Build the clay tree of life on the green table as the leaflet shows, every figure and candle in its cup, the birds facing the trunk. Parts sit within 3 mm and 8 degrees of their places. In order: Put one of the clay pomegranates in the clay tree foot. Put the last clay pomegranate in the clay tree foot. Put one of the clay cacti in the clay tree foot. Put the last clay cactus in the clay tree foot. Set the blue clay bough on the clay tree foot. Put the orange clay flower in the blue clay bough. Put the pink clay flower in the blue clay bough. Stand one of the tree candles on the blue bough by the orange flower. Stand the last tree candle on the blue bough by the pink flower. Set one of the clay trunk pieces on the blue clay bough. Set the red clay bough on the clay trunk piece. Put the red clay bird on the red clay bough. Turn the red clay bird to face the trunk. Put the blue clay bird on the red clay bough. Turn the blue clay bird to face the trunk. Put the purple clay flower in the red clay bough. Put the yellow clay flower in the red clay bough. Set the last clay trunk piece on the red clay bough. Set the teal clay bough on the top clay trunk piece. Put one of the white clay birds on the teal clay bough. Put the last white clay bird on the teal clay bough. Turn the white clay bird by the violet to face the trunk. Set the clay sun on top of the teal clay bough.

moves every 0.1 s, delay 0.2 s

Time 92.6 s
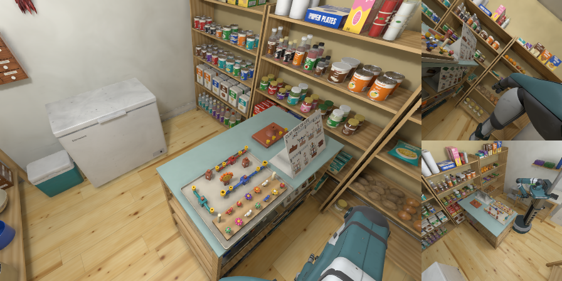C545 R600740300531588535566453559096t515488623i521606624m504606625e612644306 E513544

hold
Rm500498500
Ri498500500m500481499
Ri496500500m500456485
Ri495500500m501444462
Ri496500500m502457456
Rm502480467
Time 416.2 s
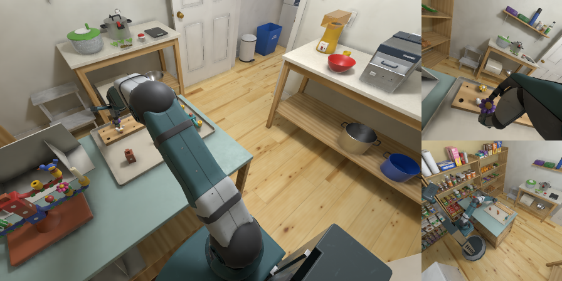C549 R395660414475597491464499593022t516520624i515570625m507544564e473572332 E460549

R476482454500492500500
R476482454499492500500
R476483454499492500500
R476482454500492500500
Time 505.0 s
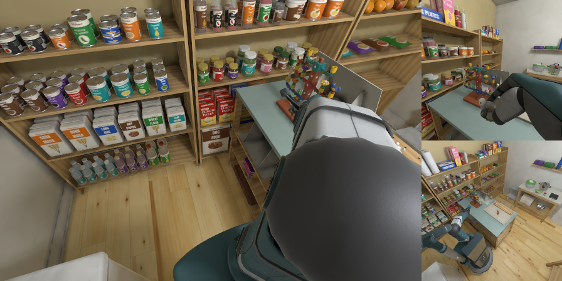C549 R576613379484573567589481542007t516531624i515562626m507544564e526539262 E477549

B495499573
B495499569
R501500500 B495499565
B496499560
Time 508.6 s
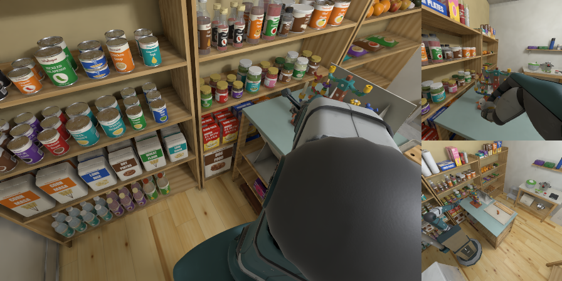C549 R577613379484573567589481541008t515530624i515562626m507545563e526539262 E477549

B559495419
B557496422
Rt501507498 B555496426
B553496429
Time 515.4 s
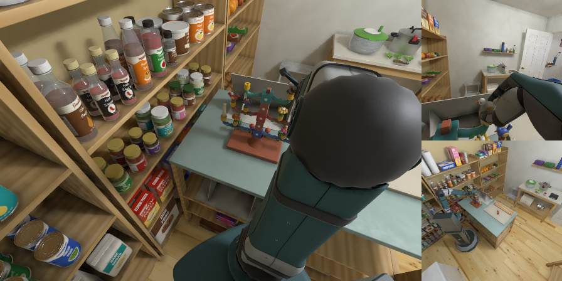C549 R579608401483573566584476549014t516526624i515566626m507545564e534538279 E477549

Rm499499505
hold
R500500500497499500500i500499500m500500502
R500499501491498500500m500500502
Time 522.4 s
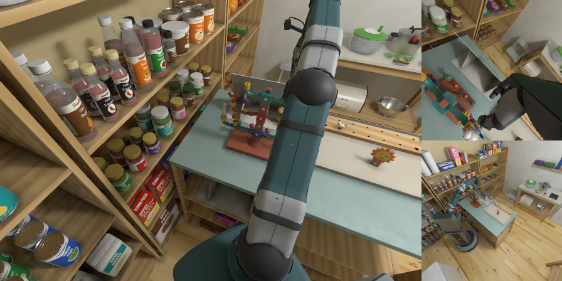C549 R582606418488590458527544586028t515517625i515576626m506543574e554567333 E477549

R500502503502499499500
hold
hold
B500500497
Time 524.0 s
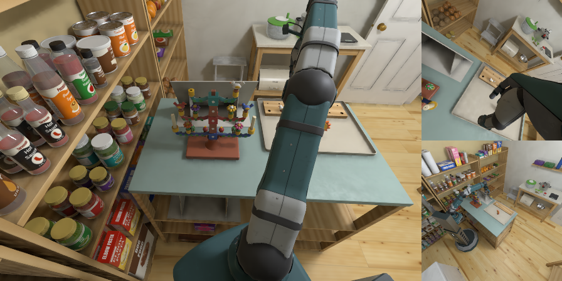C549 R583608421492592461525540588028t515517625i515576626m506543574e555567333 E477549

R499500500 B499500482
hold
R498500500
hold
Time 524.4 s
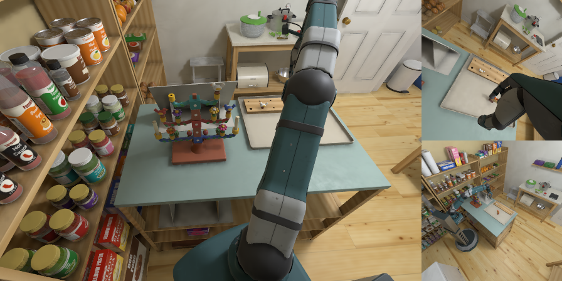C549 R582608422492592461525539589028t515517625i515576626m506543574e554567333 E477549

hold
R500501501
R499508506502498499500
R499516513505495497500
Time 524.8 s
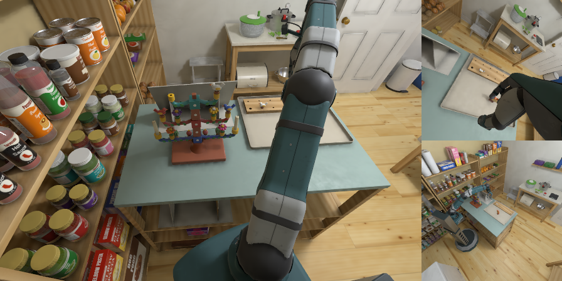C549 R582608422492592461525540589028t515517625i515576626m506543574e553567333 E477549

R498525520507493496500
R497532526508491495500
R497537529510490494500
R497539531511490493500
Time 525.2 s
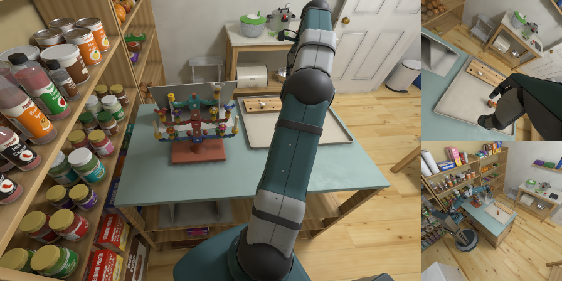C549 R582614427497594466520534592028t515517625i515576626m506543574e553567334 E477549

R497539531511490493500
R497540531511490493500
R496540532511490492500
R496540532512490492500
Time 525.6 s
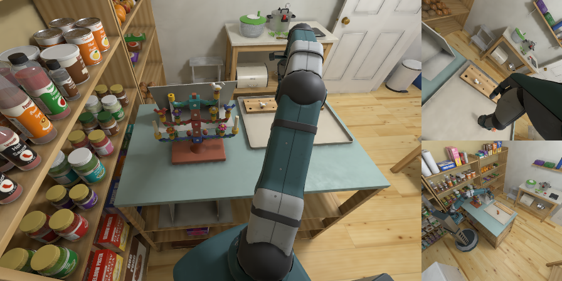C549 R581630440510597480509519598028t515517625i515576626m506543574e551570337 E477549

R497540531512491492500
R497540531511491492500
R497541532511491491500
R496541532511492491500
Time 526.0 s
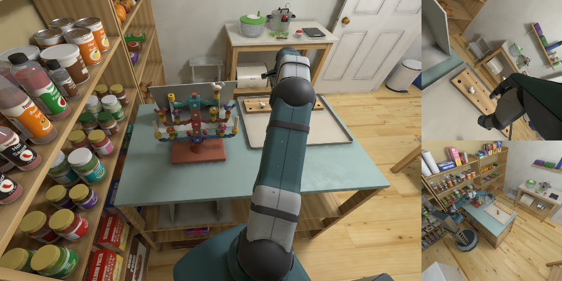C549 R581645452521598495498505600028t515517625i515576626m506543574e551578343 E477549

R497540530511493491500
R497538528510493492500
R497533524509494493500
R497527520508495494500
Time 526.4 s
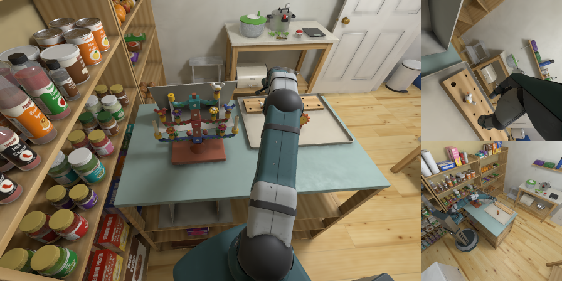C549 R580662466532594512486492599028t515517625i515576626m506543574e550591350 E477549

R498519514506497495500
R499513509503498497500
R499509505502499499500
R499507502
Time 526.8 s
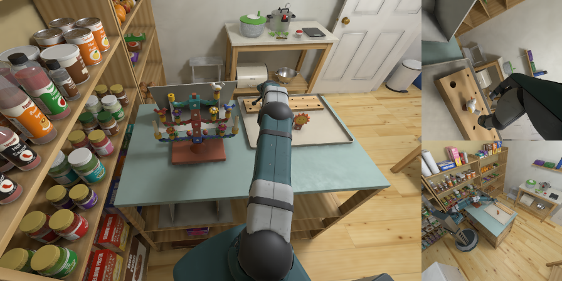C549 R580676476540588526476482596028t515517625i515576626m506543574e550604354 E477549

R500504500
R500502500
R500502500
R500501500
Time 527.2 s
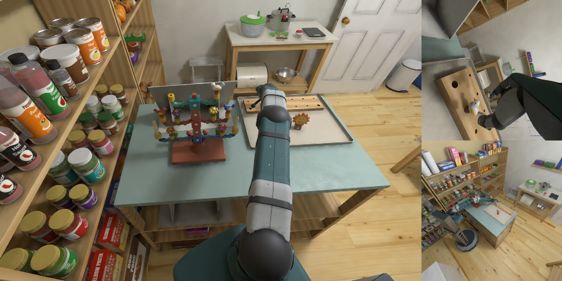C549 R579679478541587528475481595028t515517625i515576626m506543574e550607355 E477549

hold
hold
R500508499
R500517499
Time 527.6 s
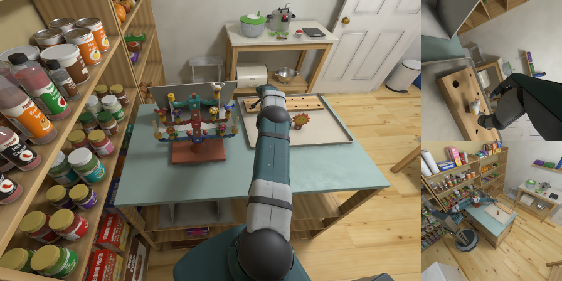C549 R579679478541587528476481595028t515517625i515576626m506543574e550607355 E477549

R500520500
R500516500
R500512500
R500508500
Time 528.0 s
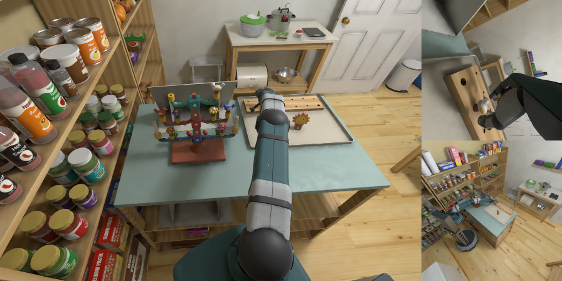C549 R579685477541587528476481595028t515517625i515576626m506543574e550611356 E477549

hold
hold
hold
hold
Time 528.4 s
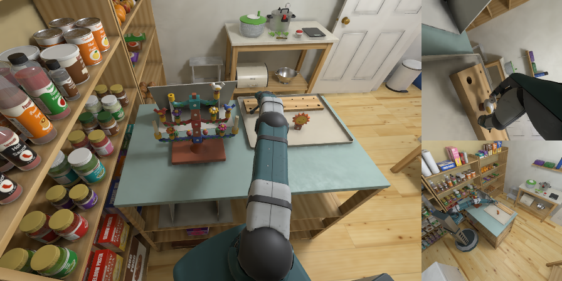C549 R579688478541587528476481595028t515517625i515576626m506543574e550614356 E477549

Rt500506500i500494500
hold
Ri500494500
Rt500505500i500494500
Rt500505500i500494500
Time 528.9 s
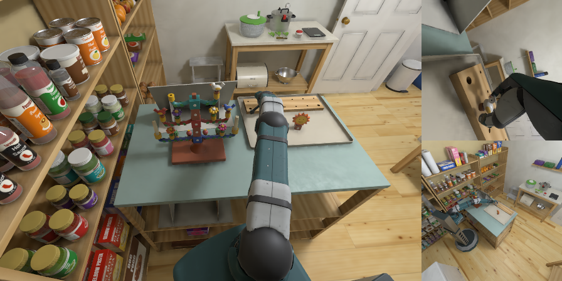C549 R579688478541587528476481595022t515521625i515573626m506543574e550614356 E477549

Rt500505500i500494500
Rt500505500i500494500
Rt500506500i500494500
Rt500505500i500494500
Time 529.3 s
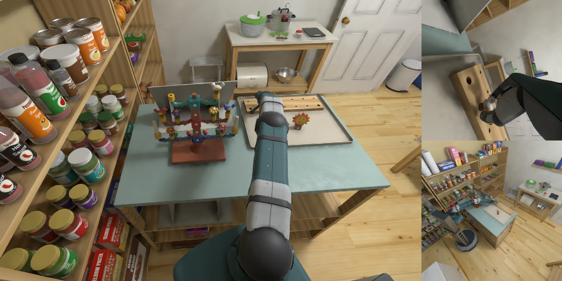C549 R579688478541587528476481595013t515527625i515565626m506543574e550614356 E477549

Rt500506500i501493500
Rt501503499i501496499
Rt500507498i501492497m500500498
R500500500t500508497i501491496m500500497
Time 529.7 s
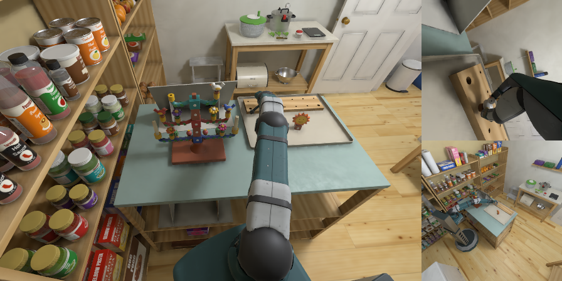C549 R579688478541587528476481595007t515530625i515561627m506543574e550614356 E477549

R500494500t500510497i501490497
R500486500m500500497
R500477499m500500497
R500472499t501509498m500500497
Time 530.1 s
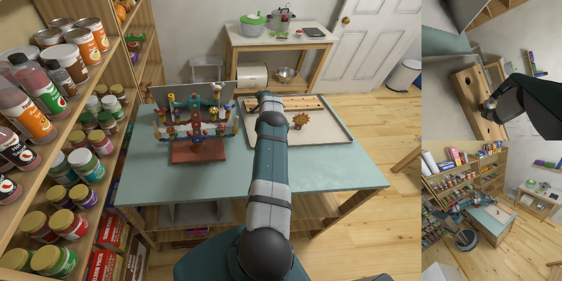C549 R579687478541587528476481595006t515531625i515561626m506544571e550613356 E477549

R500464500
R500458500m500500497
R500451500
R500447499
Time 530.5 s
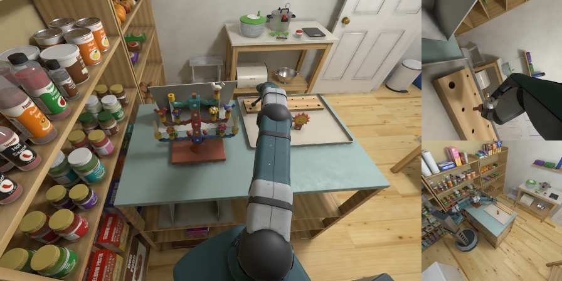C549 R579676477541587528475481595006t515531625i515560626m506544568e550605354 E477549

R499444499m500500497
R497443497
R491444494500499500500
R486446490500498500500
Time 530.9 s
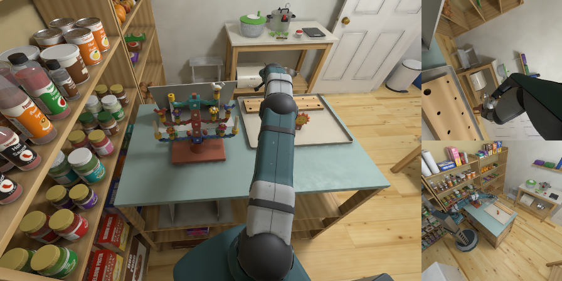C549 R579651477541587528475481595006t515531625i515560626m507544565e549594351 E477549

R479450485500498500500
R473455480499497500500
R466462476499496500500
R462469473500495500500
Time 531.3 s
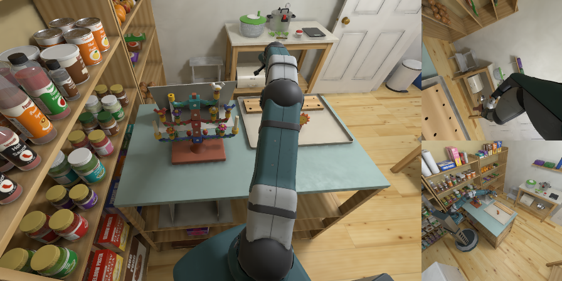C549 R572629472540587530473480594006t515531625i515560626m507544564e546580345 E477549

R458476470500495500500
R456481469499494500500
R454485468499494500500
R454487468499493500500
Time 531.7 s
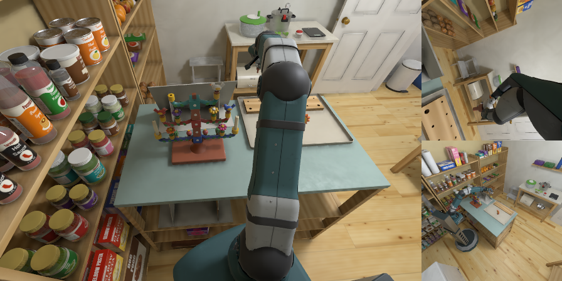C549 R556617461538586533466480592006t515531625i515560626m507544564e539563333 E477549

R454487468499493501500
R453487468499493501500
R453487468499492500500
R453487468499492500500
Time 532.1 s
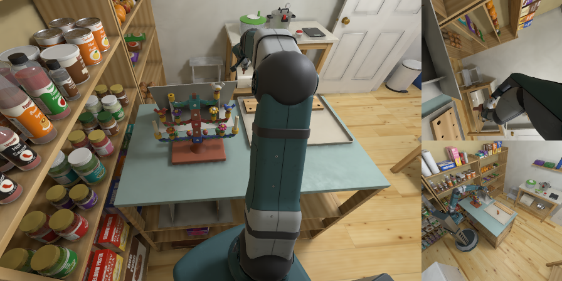C549 R539611449535586536458480588006t515531625i515560626m507544564e533551319 E477549

R453488468499492501500
R452488468499491501500
R452487468499491500500
R452487468499491500500
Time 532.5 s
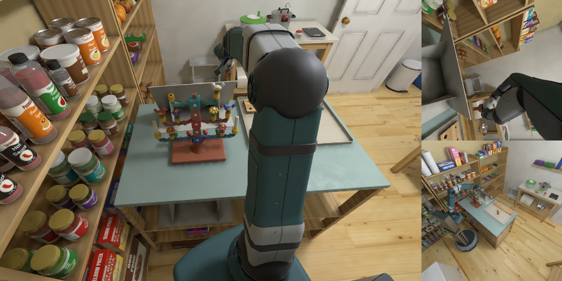C549 R518605433530587540447481582006t515531625i515560626m507544564e529545306 E477549

R452487468500490500500
R452487467500490500500
R452487467499490501500
R452488467499490501500
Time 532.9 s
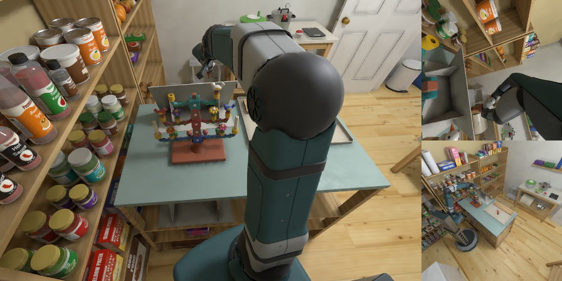C549 R498599420525586544435481574006t515531625i515560626m507544564e527541295 E477549

R452490468499489500500t502510498m500501500
R453492469500489500500
R457496471500490501500
R464501476499492501500
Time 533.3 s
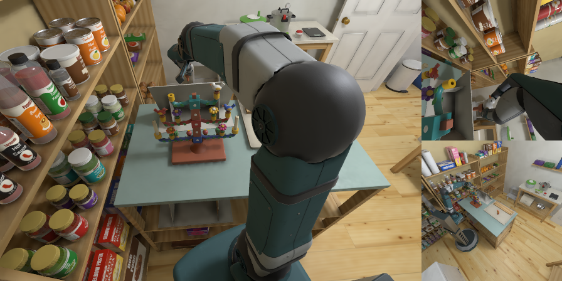C549 R482595408519587546426481565006t515531625i515560626m507544564e527539286 E477549

R476508485499495500500
R488514493
R495514498
R497510499500500501500
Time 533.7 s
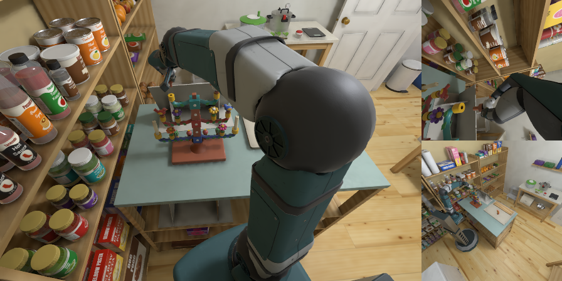C549 R467596398513587548419481556007t515531625i515560626m507545564e527539283 E477549

R498506499
R499503500
R500502500
hold
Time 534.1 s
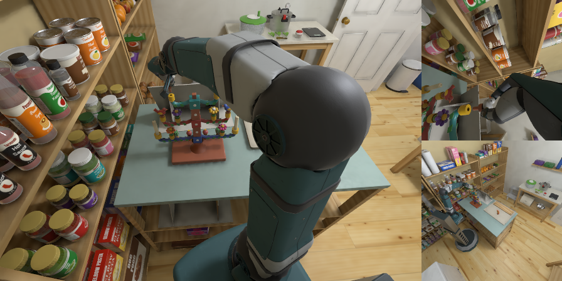C549 R466600398512587548419481556007t515531625i515560626m507545564e526539283 E477549

R500501500
hold
hold
hold
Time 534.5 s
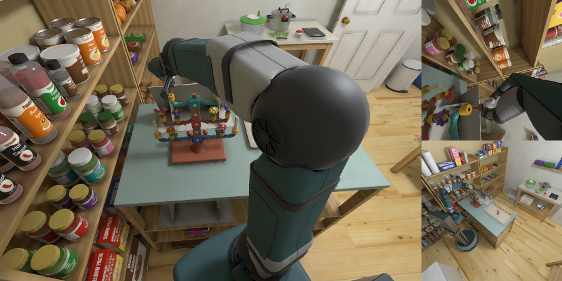C549 R466601398512587548419481556007t515531625i515560626m507545564e526539284 E477549

R500502499
R500505499
R500506499499500499500
R500506501
R500505503500500500500
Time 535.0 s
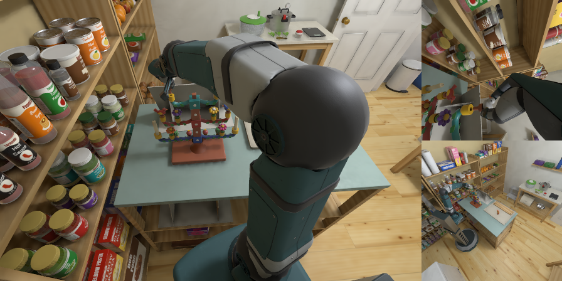C549 R466602398512587548419481556007t515531625i515560626m507545564e526539284 E477549

R500505503
R500505502
R500505500
R500504500
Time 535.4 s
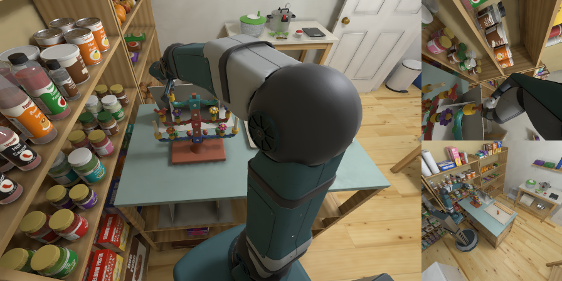C549 R466604399513587547419481556007t515531625i515560626m507545564e526539285 E477549

R500503500
hold
hold
hold
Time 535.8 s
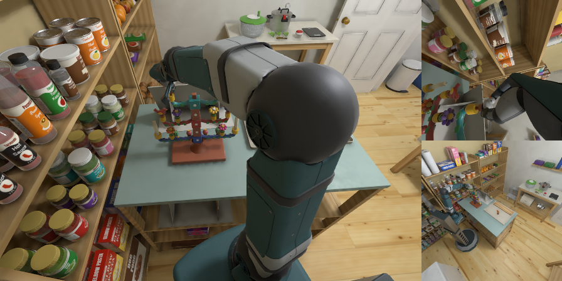C549 R466606399513587547419481556007t515531625i515560626m507545564e525539285 E477549

R500503500
R500506500
R500506500
R500504500
hold
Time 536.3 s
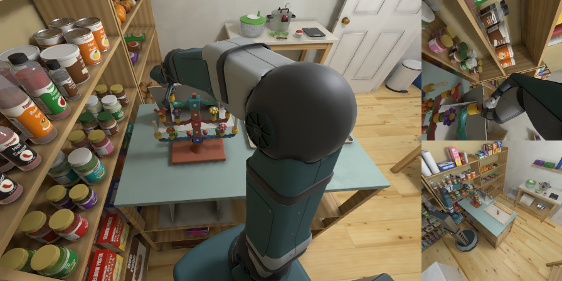C549 R466607399513587547419481556007t515531625i515560626m507545564e525539286 E477549

hold
hold
Rt501505499i501495499
Rt499500500i500499500
Rt500498500i500502500
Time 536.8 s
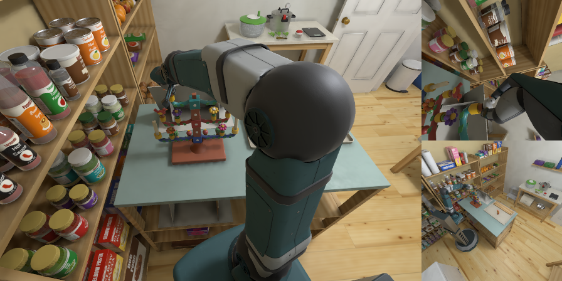C549 R466608399513587547419481556007t515531625i515560626m507545564e525539286 E477549

Rt500496500i499504500
Rt500490499i499511499m500500502
Rm500498504
Rt500495499i500507499m500499503
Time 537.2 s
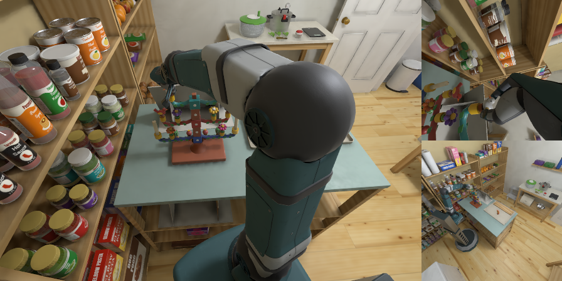C549 R466608399513587547419481556011t515528625i515564626m507545564e525539286 E477549

Ri501502500m500498505
Rt500501500m500500506
Rm500500506
R500500500497501499500i500499500
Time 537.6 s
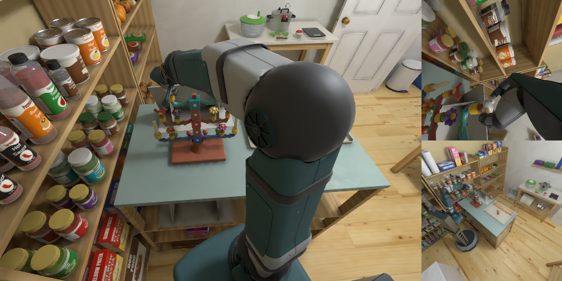C549 R466608399513587547419481556021t515521624i515572625m507543569e525539286 E477549

R500499501492502498500
R499499503486503496500
R499499504481504494500
R498499505478505493500
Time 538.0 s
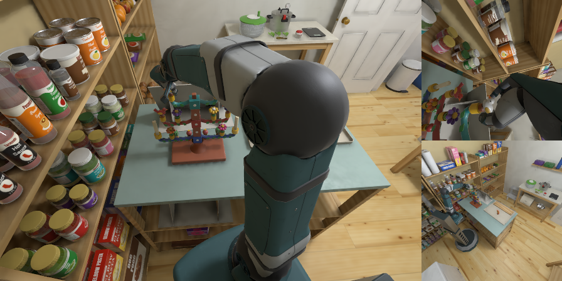C549 R466608399515590540420487559020t515522624i515571625m507543573e524540287 E477549

R498499505476507492500
R498499505475507492500
R498500506475507491500
R499501505476507490500
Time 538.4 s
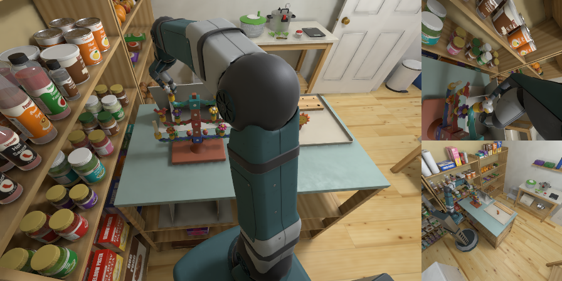C549 R466608399527596508425516564020t515522624i515571625m507543574e518543299 E477549

R499501505478507491500
R499501505481507492500
R499501504484506493500
R499502503488504494500
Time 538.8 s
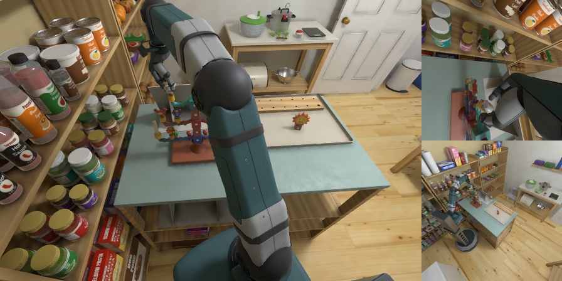C549 R465608400538588473436546561020t515522624i515571625m507543574e508555318 E477549

R500501501493502496500
R501500500496501498500
hold
R500500500
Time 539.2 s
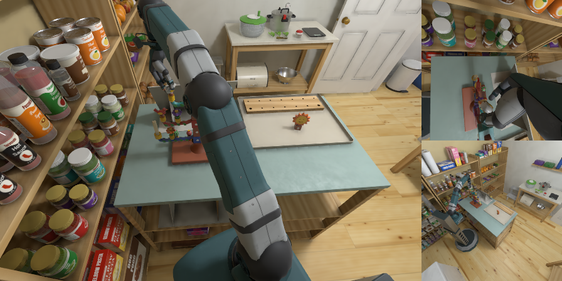C549 R465608400543580459443559557020t515522624i515571625m507543574e502567330 E477549

hold
hold
Rt500505500i500495500
hold
Ri500495500
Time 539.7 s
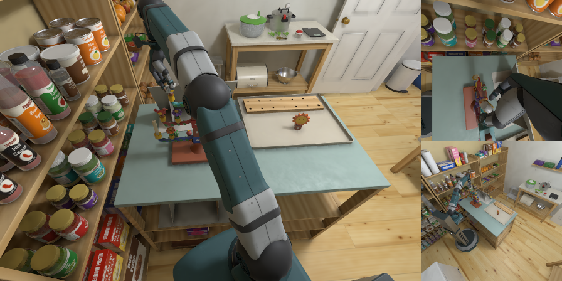C549 R465608400543580458443560556020t515522624i515571625m507543574e502569332 E477549

Rt500504500i500495500
Rt500504500i500495500
Rt500504500i500495500
Rt500504500i500494500
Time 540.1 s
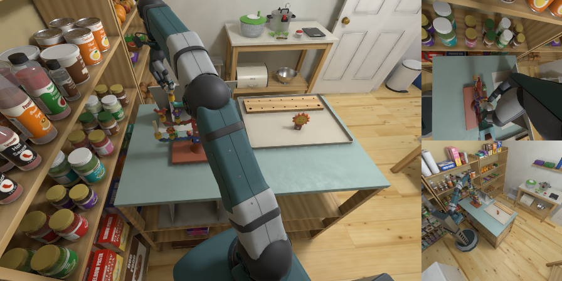C549 R465608400543580458443560556011t515527624i515565626m507543574e502569332 E477549

Rt500501500i501494500
Ri500498499
Rt500505498i501496498m500500499
Rm500500497
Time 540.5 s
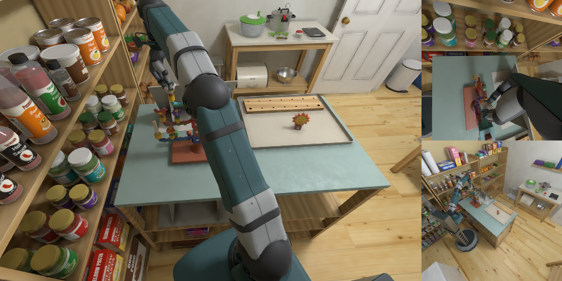C549 R465608400543580458443560556007t515529625i515561626m507543574e502569332 E477549

Rt500507499i500495499
Rm500500497
Rm500500497
Rt501505499i501495499
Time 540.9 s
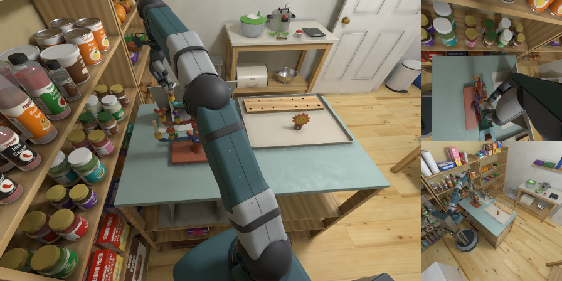C549 R465608400543580458443560556006t515530624i515560625m507543571e502569332 E477549

R500500499500494500500
R499500498500484500500
R497500496500475500500
R497500495500470500500m500500499
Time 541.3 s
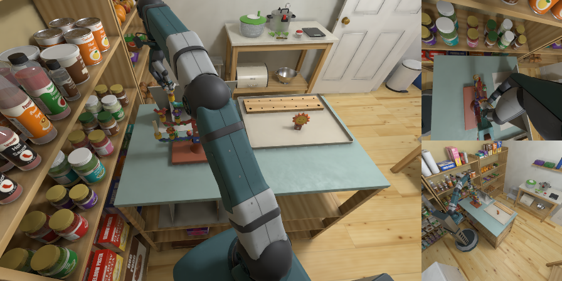C549 R465608400545580461440560552006t515530625i516560626m507544569e502569331 E477549

R498499495500466500500
R499499494500462500500
R499500493500459500500
R500500493500457500500
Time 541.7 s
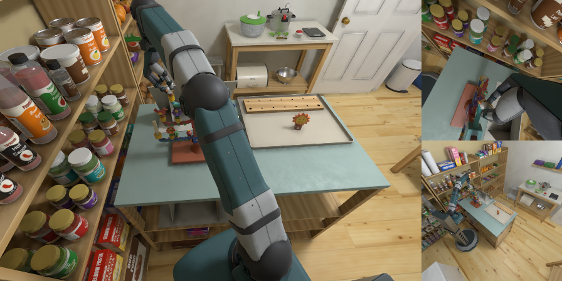C549 R465608399558580485423560520006t516530625i516560626m507544568e501567329 E477549

R502500493500455500500
R503499494500454500500
R504499494500455500500
R504500495500456500500
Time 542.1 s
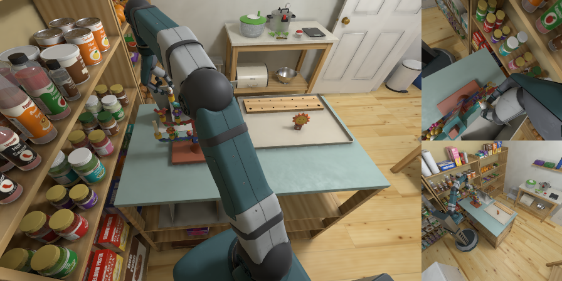C549 R465608398556580523426560470006t516530625i516560626m507544568e502561323 E477549

R504500496500458500500
R505499497500460500500
R505500498500463500500
R505500499499467499500
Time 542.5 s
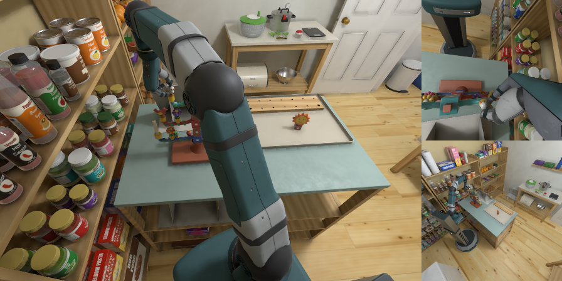C549 R466608397535580549454560435006t516530625i516560626m507544568e505555317 E477549

R504500499499471499500
R504500500500475500500
R503499500500482500500
R502500500500491500500
